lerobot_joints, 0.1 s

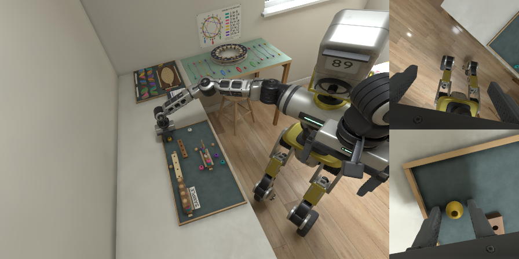R joints 90 69 -118 46 -70 70 -89, 413 -628 26, 0 0 -100, -89 45 0, 42. L joints 157 20 -126 77 -31 103 -137, 382 130 467, 0 0 -100, 0 -100 0, 110. Torso joints 383. Base. Camera 719 132 891, -38 -58 -72, -73 66 -15
{"right_j1.pos": 89.8, "right_j2.pos": 68.5, "right_j3.pos": -118.0, "right_j4.pos": 46.3, "right_j5.pos": -69.6, "right_j6.pos": 69.9, "right_j7.pos": -89.0, "right_grip.pos": 38, "left_j1.pos": 157.2, "left_j2.pos": 20.4, "left_j3.pos": -126.1, "left_j4.pos": 77.3, "left_j5.pos": -31.0, "left_j6.pos": 102.7, "left_j7.pos": -137.3, "left_grip.pos": 100, "t1.pos": 383.5, "forward.pos": 0.0, "left.pos": 0.0, "turn_left.pos": 0.0}

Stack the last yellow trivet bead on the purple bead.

{"right_j1.pos": 89.8, "right_j2.pos": 68.5, "right_j3.pos": -118.0, "right_j4.pos": 46.2, "right_j5.pos": -69.6, "right_j6.pos": 69.9, "right_j7.pos": -89.0, "right_grip.pos": 15, "left_j1.pos": 157.2, "left_j2.pos": 20.4, "left_j3.pos": -126.1, "left_j4.pos": 77.3, "left_j5.pos": -31.0, "left_j6.pos": 102.7, "left_j7.pos": -137.3, "left_grip.pos": 100, "t1.pos": 383.5, "forward.pos": -0.2, "left.pos": 0.0, "turn_left.pos": 0.0}
